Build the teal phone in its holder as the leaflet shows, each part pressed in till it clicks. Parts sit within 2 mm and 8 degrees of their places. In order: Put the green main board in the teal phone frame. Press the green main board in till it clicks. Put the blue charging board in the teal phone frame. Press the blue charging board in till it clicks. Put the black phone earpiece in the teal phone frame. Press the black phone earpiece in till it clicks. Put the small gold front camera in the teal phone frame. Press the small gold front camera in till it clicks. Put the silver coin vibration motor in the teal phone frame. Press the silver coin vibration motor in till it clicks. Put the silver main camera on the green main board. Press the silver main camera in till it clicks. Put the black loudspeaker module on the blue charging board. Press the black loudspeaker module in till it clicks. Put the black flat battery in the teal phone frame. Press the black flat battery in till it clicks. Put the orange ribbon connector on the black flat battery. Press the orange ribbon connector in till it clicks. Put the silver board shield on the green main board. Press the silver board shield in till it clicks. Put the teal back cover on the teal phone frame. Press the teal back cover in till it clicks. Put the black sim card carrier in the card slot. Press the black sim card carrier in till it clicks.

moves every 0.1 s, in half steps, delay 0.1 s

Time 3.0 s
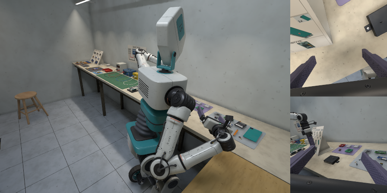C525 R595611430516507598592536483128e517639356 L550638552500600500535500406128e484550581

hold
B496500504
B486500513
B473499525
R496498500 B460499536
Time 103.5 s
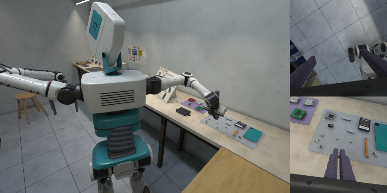C525 R624632458547576544568500427006e573580501 L358638463500600500594500533128e328550397

R455410500488508515500e480462523 Le501500497
R453410499488510517500e478450522
R454408506488512517500e469440527
R459408516489512514500e459436530
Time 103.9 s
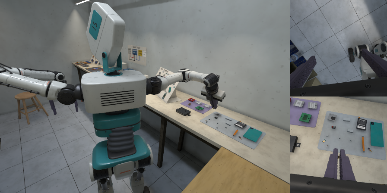C525 R614611458541585534563500422006e568569507 L358638463500600500594500533128e328550397

R473410531492512511500e446436536
R486414547495514507500e430436540
R502422562500516500500e415436541
R517432574504516491500e404440537
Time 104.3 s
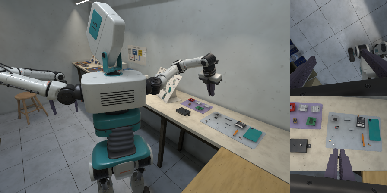C525 R609592466538589525554500416006e553555516 L358638463500600500594500533128e328550397

R533448584508514485500e402450532
R543460590511512481500e413474528
R550466594512512478500e435506526
R551474588512512478500
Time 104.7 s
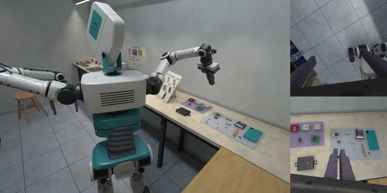C525 R617581485551582525545500411006e534550522 L358638463500600500594500533128e328550397

R540482570509508482500
R525490546505504488500
R513496521504502494500
hold
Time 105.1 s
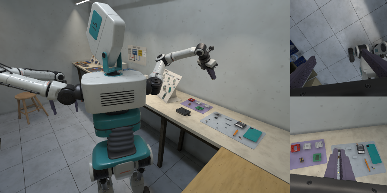C525 R625577499561575526540500408006e529554525 L358638463500600500594500533128e328550397

R500500500
hold
B501500501
B503500507
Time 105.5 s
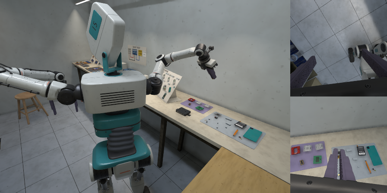C525 R625577499561574527540500408006e529554526 L358638463500600500594500533128e328550397

B506500517
B510500529
R499500503 B515501541
R497500504 L499500498 B518501551
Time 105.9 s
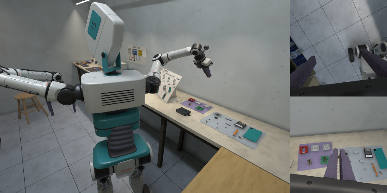C525 R616577517559575532547500412006e519554535 L353638458500600500591500541128e329550390

B521501559
B524501566
B526502571
R499498503 B526502573
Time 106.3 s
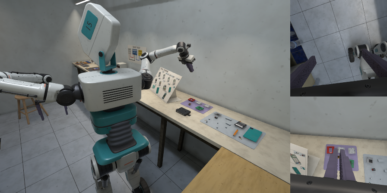C525 R589577556551575543564500423006e490554554 L344638446500600500581500559128e334550374

R498498501 B526502574
L499500498 B526502573
B525502570
B523501565
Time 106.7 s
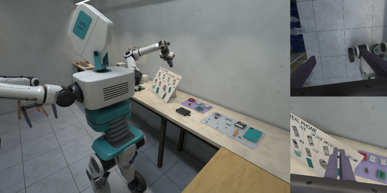C525 R550577593540575553580500440006e454554568 L336638429500600500566500575128e343550357

B520501558
B517501549
R502500499 B514500538
R504500498 L500500500 B510500527
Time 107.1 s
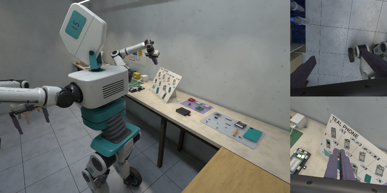C525 R519577612532574559588500453006e428554573 L333638417500600500553500585128e351550347

B506500516
R504500498 L501498502
hold
hold
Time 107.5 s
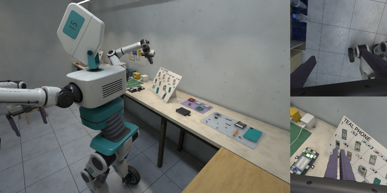C525 R514577615530574560589500455006e424554574 L333638416500600500551500586128e353550346

hold
hold
R490514512500504500500
R480530526500510500500
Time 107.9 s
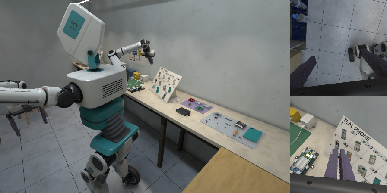C525 R513578616530575559589500454006e423555574 L333638416500600500551500586128e353550346

R467548541500516500500
R456564551500518500500
R454572555500520500500
R455574554500520500500
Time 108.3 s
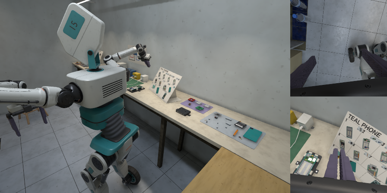C525 R505591627538575555582500442006e412569571 L333638416500600500551500586128e353550346

R457574553500518500500
R456578551500518500500
R459582548500518500500
R462584544501516502500
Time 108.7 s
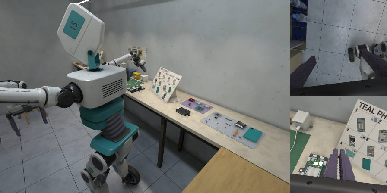C525 R495609638546575548572499431006e406584566 L333638416500600500551500586128e353550346

R470588538501514502500
R475594531500510500500
R484600517500506500500
R494598505
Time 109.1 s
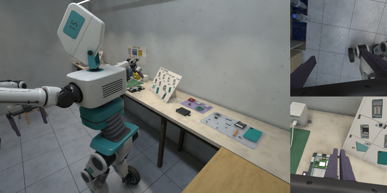C525 R490630645550575544566499425006e405597563 L333638416500600500551500586128e353550346

R498576501
R500548500
R500522500
R500506500
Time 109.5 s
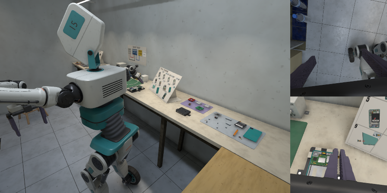C525 R490642645550575544566500425006e405603561 L333638416500600500551500586128e353550346

hold
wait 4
R500498500
hold
hold
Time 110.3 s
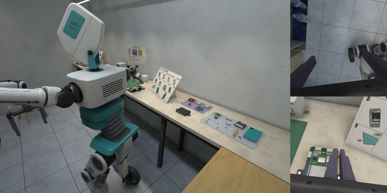C525 R490642645550575544566500425006e405603561 L333638416500600500551500586128e353550346

hold
R500516518
R501532533
R502538539
R500536536
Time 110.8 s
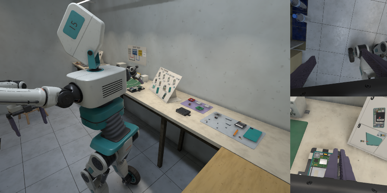C525 R490646650550575544566499425006e409605564 L333638416500600500551500586128e353550346

R497526521503498501500
R499516507
R500514500
R500514500
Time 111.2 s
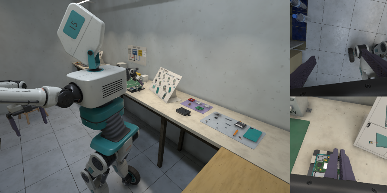C525 R490652654550574545567500426006e411607564 L333638416500600500551500586128e353550346

R500512500
R500508500
hold
R500502500498500501510
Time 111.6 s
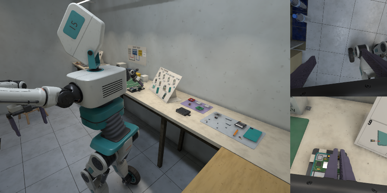C525 R490654654549574545567501426006e411608564 L333638416500600500551500586128e353550346

R500502500498500501506
hold
hold
hold
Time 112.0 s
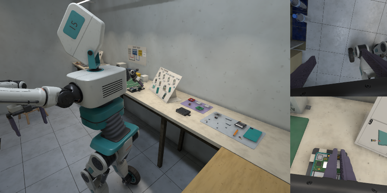C525 R490654654549575544567500426014e411608564 L333638416500600500551500586128e353550346

hold
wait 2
R500492500
R500488500500504500500
R499492498500516500500
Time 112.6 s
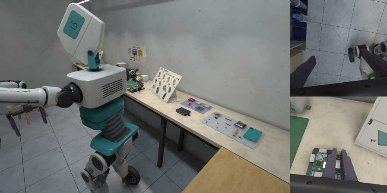C525 R490653654549575544566500425012e411607565 L333638416500600500551500586128e353550346

R499498498500528500488
R501502497500534500500
R501502497500534500500
R501500497500534500500
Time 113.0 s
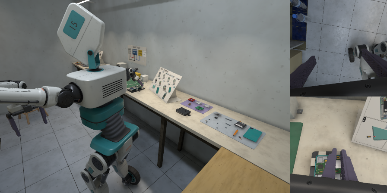C525 R490653653558575533549500413012e414607567 L333638416500600500551500586128e353550346

R501500497500532500500
R501502497500520500500
R500504500
R500504500
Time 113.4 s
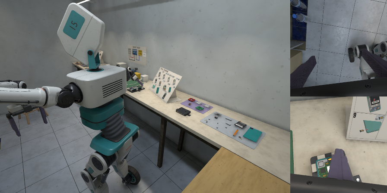C525 R490653653563575521532500405000e418606570 L333638416500600500551500586128e353550346

R500506500
R498508501
R498510501
R497514499
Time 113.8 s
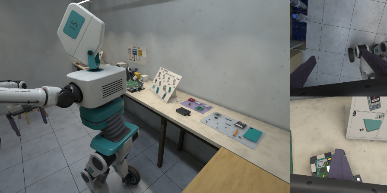C525 R490654653563575521532500405000e418607569 L333638416500600500551500586128e353550346

R497518499
R497522499
R497524499
hold
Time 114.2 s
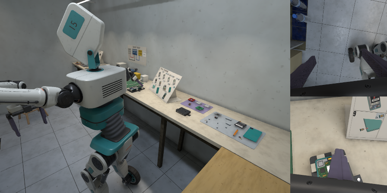C525 R490654653564574522532501405000e418607569 L333638415500600500551500586128e353550346

hold
hold
hold
R497504499
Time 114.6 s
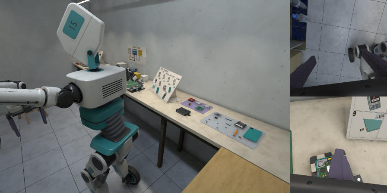C525 R490654653564573522532501405000e418608569 L333639415500600500551500586128e353550346

R501480497497500504530
R515446481499504503500
R530418462500508500500
R540420446501510497500
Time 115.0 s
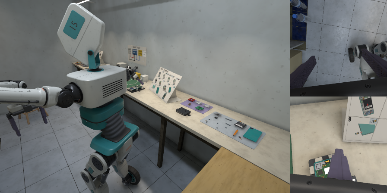C525 R494644649564575520529500404000e415602569 L333638416500600500551500586128e353550346

R551430436501514497500
R555436432501516497500
R554436430498516496500
R555440427498514496500e500486504
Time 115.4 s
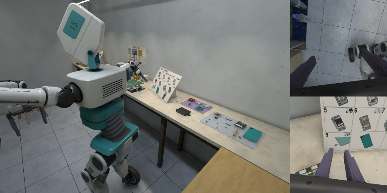C525 R505629634567573513519501402030e412597569 L333638416500600500551500586128e353550346

R559442426500516496500e505490506
R558446424500516496500e509490509
R560450423500516496500
R561456422501518497500
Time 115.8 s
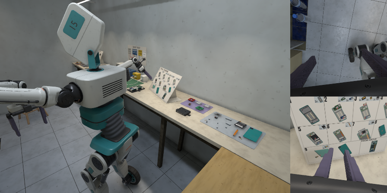C525 R518616616570572506508501400030e414595571 L333638416500600500551500586128e353550346

R562462419498518496500
R565470416498518496500
R567478415500518496500
R567488415500518496500
